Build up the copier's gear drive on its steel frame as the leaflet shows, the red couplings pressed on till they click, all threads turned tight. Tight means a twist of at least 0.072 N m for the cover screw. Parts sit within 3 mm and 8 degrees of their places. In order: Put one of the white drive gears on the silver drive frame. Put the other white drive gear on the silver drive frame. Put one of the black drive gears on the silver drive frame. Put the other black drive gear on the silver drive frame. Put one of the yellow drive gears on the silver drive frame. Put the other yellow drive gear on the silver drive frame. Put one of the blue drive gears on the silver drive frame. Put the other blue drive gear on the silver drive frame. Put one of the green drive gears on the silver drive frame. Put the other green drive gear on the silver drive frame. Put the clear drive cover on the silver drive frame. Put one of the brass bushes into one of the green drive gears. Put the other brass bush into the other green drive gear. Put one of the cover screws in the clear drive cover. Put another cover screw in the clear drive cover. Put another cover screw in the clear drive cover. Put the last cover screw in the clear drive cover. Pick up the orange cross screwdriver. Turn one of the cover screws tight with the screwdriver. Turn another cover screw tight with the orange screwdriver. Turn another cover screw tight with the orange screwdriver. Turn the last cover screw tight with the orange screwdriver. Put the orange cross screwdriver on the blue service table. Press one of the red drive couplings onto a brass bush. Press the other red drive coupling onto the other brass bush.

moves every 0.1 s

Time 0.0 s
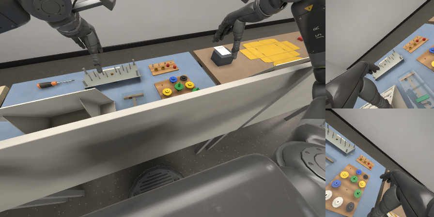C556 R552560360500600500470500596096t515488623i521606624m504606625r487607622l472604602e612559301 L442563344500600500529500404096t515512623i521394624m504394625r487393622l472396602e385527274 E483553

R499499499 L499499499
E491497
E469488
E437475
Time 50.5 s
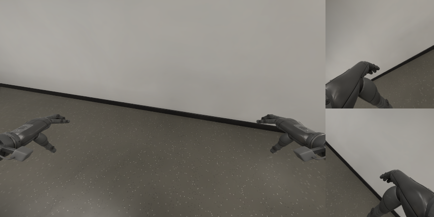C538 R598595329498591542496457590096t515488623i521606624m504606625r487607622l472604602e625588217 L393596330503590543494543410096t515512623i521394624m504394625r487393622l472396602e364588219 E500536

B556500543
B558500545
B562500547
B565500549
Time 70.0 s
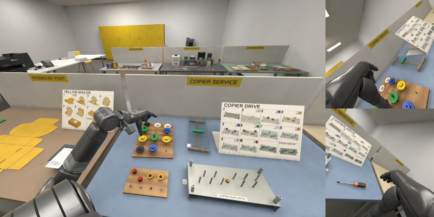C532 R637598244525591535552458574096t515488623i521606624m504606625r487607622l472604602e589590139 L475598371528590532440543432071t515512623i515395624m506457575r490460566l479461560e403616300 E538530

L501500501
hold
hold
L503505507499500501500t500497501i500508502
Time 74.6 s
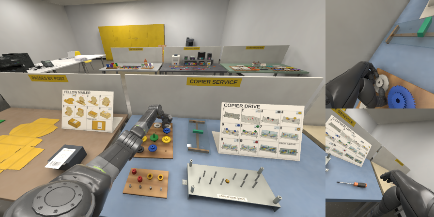C532 R636598243525591535552458574096t515488623i521606624m504606625r487607622l472604602e588591138 L500650428500600500439500421018t517476607i517430608m506457574r490460566l479461560e456598338 E538530

hold
Li500505500
Lt500498500i500505500
Li500505500
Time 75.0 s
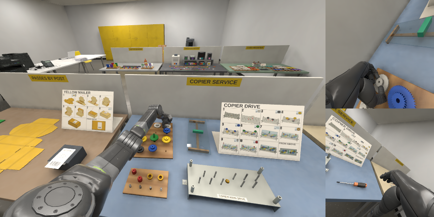C532 R636598243525591535552458574096t515488623i521606624m504606625r487607622l472604602e588591138 L500650428500600500439500421010t517472606i518436608m506457574r490460566l479461560e456598338 E538530

Lt499503500i500501500
Lt500499499i500502499m500500499r500500499l500500499
Lt501495498i501504497m500500497r500500497l500500497
Li501506497l501500497
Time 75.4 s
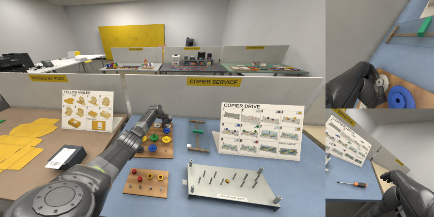C532 R636598243525591535552458574096t515488623i521606624m504606625r487607622l472604602e588591138 L500650428500600500439500421009t518471606i518437607m506457572r490460564l478461558e456598338 E538530

Lm500500497r500500497
Lt500494499i501507498m500500497r500500497l501499498
Lt500494498m500500497l501500498
Li502508497m500500497r500500497l500500498
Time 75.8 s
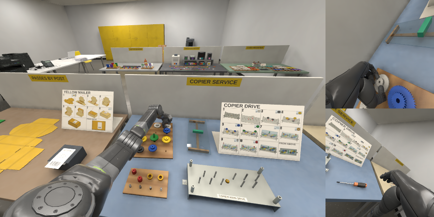C532 R636598243525591535552458574096t515488623i521606624m504606625r487607622l472604602e588591138 L500650428500600500439500421008t518470606i518437608m506457568r490460561l479460555e456598338 E538530

Lm500500497l500500498
Lm500500497r500499497l500500498
L500499500
L500494500m500499498r500499498l500499498
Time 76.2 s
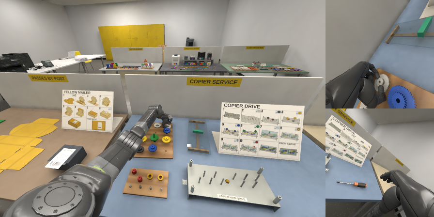C532 R636598243525591535552458574096t515488623i521606624m504606625r487607622l472604602e588591138 L500649428500600500439500421008t518470606i519437608m506457565r490459558l479460553e456598338 E538530

L500487499
L502478496
L506474490m500499498r499499499l500499499
L514477478500499500500
